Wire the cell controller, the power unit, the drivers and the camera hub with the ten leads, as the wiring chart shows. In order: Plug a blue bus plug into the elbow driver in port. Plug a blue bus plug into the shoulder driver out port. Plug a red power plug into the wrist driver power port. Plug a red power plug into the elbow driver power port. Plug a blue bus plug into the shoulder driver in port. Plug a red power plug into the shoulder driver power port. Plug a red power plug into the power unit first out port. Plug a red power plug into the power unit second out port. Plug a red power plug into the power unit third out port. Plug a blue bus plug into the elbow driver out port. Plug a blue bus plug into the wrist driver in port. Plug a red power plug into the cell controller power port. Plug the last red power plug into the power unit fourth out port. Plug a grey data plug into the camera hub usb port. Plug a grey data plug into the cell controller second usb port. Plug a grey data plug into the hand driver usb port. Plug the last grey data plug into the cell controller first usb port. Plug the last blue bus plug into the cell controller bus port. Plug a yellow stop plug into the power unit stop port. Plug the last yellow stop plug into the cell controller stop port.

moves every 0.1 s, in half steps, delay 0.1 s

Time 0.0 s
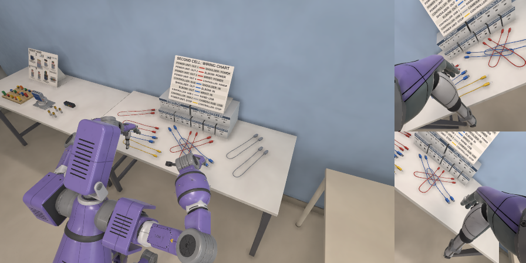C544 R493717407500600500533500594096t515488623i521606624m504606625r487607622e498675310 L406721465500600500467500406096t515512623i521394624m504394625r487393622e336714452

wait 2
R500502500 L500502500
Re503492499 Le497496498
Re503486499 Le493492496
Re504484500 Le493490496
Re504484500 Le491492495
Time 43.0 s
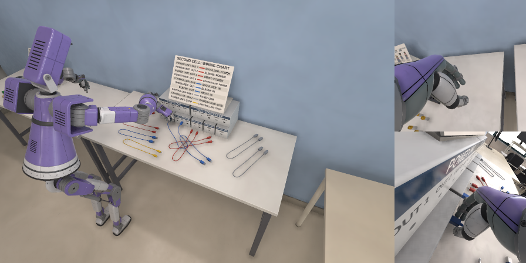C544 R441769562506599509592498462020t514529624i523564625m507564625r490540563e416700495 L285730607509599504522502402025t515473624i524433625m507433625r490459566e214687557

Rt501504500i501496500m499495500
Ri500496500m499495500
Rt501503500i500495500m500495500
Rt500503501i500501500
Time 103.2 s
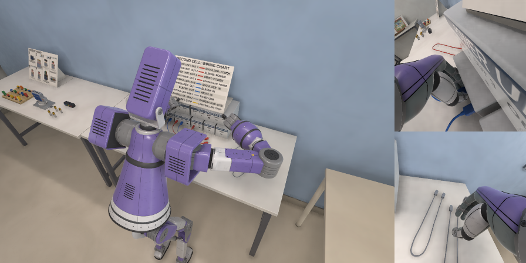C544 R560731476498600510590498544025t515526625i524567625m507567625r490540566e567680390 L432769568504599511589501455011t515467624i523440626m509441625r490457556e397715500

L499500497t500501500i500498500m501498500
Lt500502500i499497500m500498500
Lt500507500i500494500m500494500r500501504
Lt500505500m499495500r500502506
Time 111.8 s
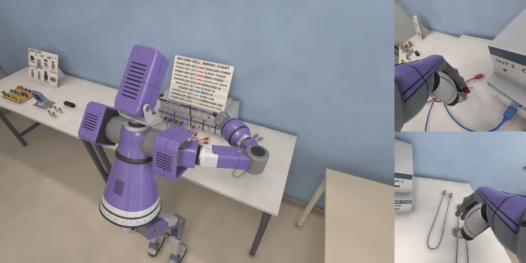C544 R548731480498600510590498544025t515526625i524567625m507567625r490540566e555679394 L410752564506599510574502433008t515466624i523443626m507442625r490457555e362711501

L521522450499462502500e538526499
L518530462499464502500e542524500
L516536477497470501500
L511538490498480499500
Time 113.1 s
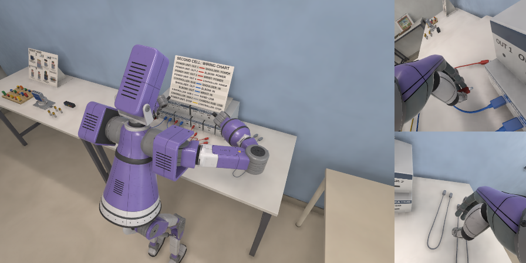C544 R548731480498600510590497544025t515526625i524567625m507567625r490540566e555679394 L418761564503599510592501460008t515466624i523443626m507442625r490457555e380716503

L518504541499496497500
L511508525501496498500
L506520513
L503528507
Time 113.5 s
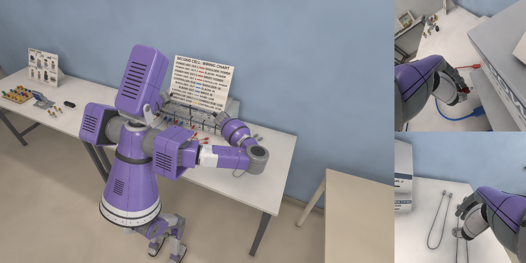C544 R548731480498600510590497544025t515526625i524567625m507567625r490540566e555679394 L421763570505599510593499463008t515466624i523443626m507442625r490457555e387715505

L501530503500500500500
L500528500
L500520500
L499512502
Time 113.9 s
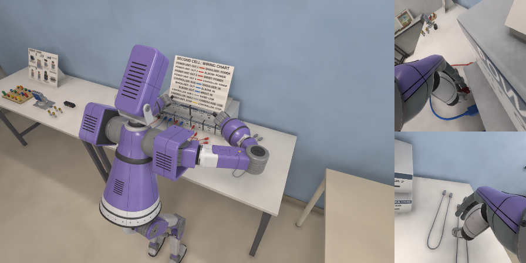C544 R548731480498600510590497544025t515526625i524567625m507567625r490540566e555679394 L421769570505599509593499463008t515466624i523443626m507442625r490457555e388716504

L503502507
L506500510
hold
hold
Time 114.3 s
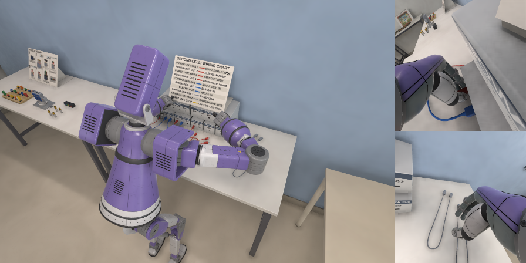C544 R548731480498600510590497544025t515526625i524567625m507567625r490540566e555679394 L421769571504599509593499463008t514465624i523444626m507442625r490457555e390716504

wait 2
L503500502t505474489i498514494m499512494r500500501
L504500505t506467484i497517492m498515492
L507500509i497518492
L508498510t506467484m498516492
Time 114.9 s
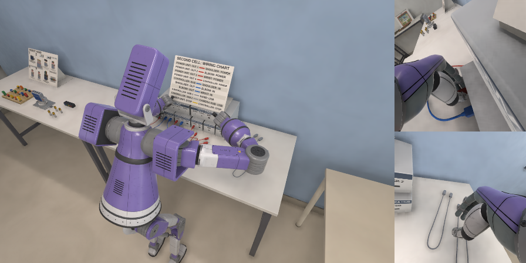C544 R548731480498600510590497544025t515526625i524567625m507567625r490540566e555679394 L422770572504599509593499463007t514465624i523444625m506442625r490457556e390715504

L510498511t507467484
L512498512
L513498510
L514498508
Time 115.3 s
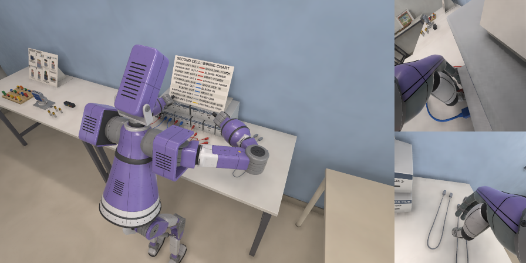C544 R548731480498600510590497544025t515526625i524567625m507567625r490540566e555679394 L422769573504600509593500463006t511464624i525444625m503441625r490457556e392715505

L515498509t510467484r500500499
L516498507
L518498506t510467485i494519492e509492505
L518500506e508492507
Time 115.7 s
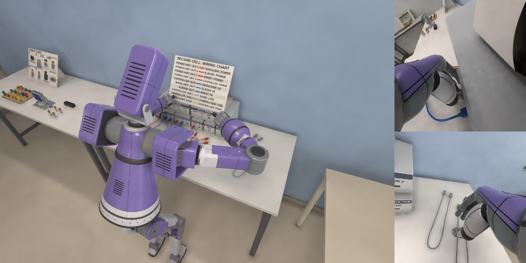C544 R548731480498600510590497544025t515526625i524567625m507567625r490540566e555679394 L423769573503600509593500464007t512464624i525443626m503442625r490457555e393714505

L515500506t510468485i496521491
hold
hold
hold
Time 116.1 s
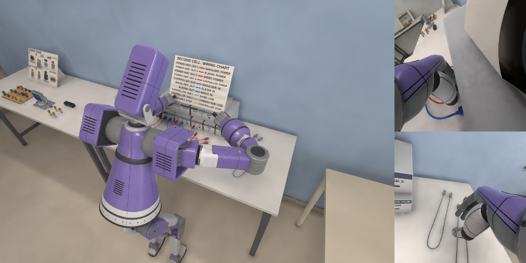C544 R548731480498600510590497544025t515526625i524567625m507567625r490540566e555679394 L424769573504599509593500463007t513463624i518441626m502442625r490457555e394714506

L499502502t509469485i501524490m503515492
L491502499
L489502498
L496500500
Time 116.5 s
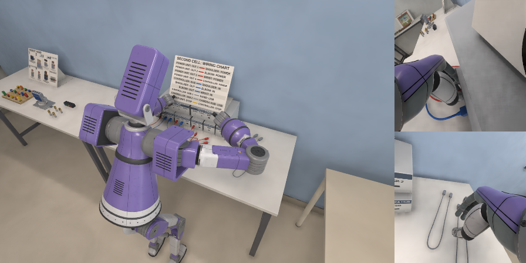C544 R548731480498600510590497544025t515526625i524567625m507567625r490540566e555679394 L423769573504599510593500463006t515464624i526443626m508442625r490457555e391714505

Li494520490
L500500500
Lt507470486i496518491m497513493
Li502517493m498512494
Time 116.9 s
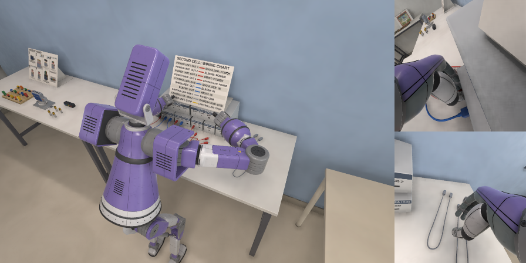C544 R548731480498600510590498544025t515526625i524567625m507567625r490540566e555679394 L423769573505599510593499462007t514466624i517444625m507444624r490457555e391714505

Lt507466484i502518492m498512494
hold
Lt505471487i499517493m498511494
Lt502487496i498507498m500505498
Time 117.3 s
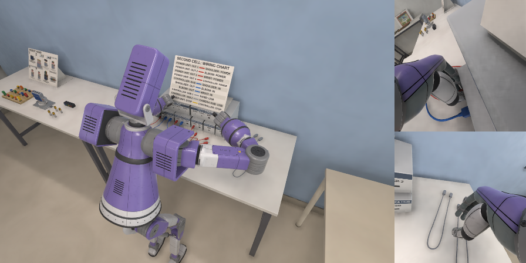C544 R548731480498600510590497544025t515526625i524567625m507567625r490540566e555679394 L422769573504599509593499462007t516466624i524444626m506443625r490457555e390714505

Lt499500500i498500500m501500500
Lt500501500i498499500m501499500
Lt500501500i498498500m501499500
Lt500501499i499497499m501498499
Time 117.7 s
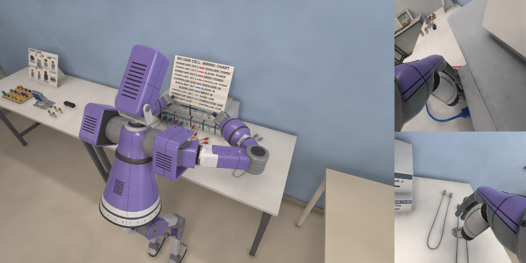C544 R548731480498600510590497544025t515526625i524567625m507567625r490540566e555679394 L422769573505599510593499463011t515468625i523443626m507441625r490457555e390714505

Lt500503500i499495500m501496500r500500501
Lt500506500i500492500m500493500r500502505
Lt500504500i501494500r500502507
Lt500502500i502496500m499497500r500502508
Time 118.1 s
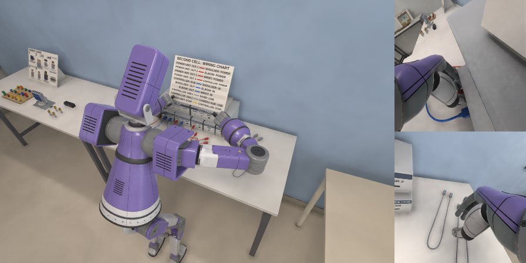C544 R548731480498600510590497544025t515526625i524567625m507567625r490540566e555679394 L422769573505599510593499463021t515472625i522436626m507436625r490458558e391714505

L500498500m499499500
L493486491500504500500r500500504
L485468482500508500500t500499500r500500502
L468454483500518500500
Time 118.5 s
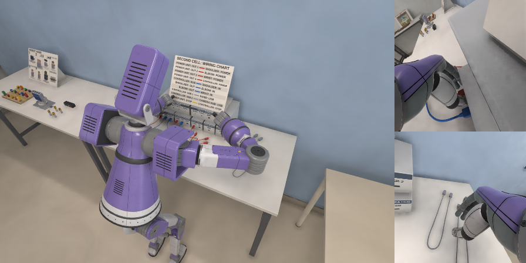C544 R548731480498600510590498544025t515526625i524567625m507567625r490540566e555679394 L421767572505599510592499461024t515473624i523434626m506434625r490460565e386715505

L456446492501530503500
L445454509501536503500
L443468529500536500500
L441484544500536500500
